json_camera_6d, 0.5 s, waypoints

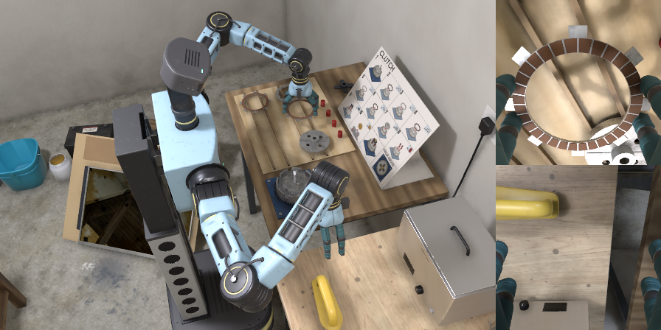R 204 173 1257, 8 64 76, -23 -73 64, 112, tips 19 -66 131, 19 66 131, -19 66 131, -19 -66 131. L 199 -215 1813, 9 65 76, 97 10 -20, 100, tips 19 57 131, 19 -59 132, -19 -59 132, -19 58 132. Base. Camera 1335, -8 -65 -76
{"right": {"position": [0.204, 0.173, 1.257], "rotation": [-0.969, 0.229, -0.088, -0.231, -0.730, 0.643], "gripper": 0.112, "thumb": [0.019, -0.066, 0.131], "index": [0.019, 0.066, 0.131], "middle": [-0.019, 0.066, 0.131], "ring": [-0.019, -0.066, 0.131]}, "left": {"position": [0.199, -0.215, 1.813], "rotation": [0.204, -0.757, 0.620, 0.975, 0.098, -0.200], "gripper": 0.100, "thumb": [0.019, 0.057, 0.131], "index": [0.019, -0.059, 0.132], "middle": [-0.019, -0.059, 0.132], "ring": [-0.019, 0.058, 0.132]}, "base": [0.000, 0.000, 0.000]}

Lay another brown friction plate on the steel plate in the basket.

{"right": {"position": [0.204, 0.174, 1.257], "rotation": [-0.969, 0.229, -0.088, -0.231, -0.731, 0.643], "gripper": 0.112, "thumb": [0.019, -0.066, 0.131], "index": [0.019, 0.066, 0.131], "middle": [-0.019, 0.066, 0.131], "ring": [-0.019, -0.066, 0.131]}, "left": {"position": [0.173, -0.167, 1.684], "rotation": [0.337, -0.734, 0.590, 0.938, 0.207, -0.278], "gripper": 0.085, "thumb": [0.019, 0.051, 0.132], "index": [0.019, -0.050, 0.134], "middle": [-0.019, -0.050, 0.134], "ring": [-0.019, 0.050, 0.134]}, "base": [0.001, 0.000, 0.000]}
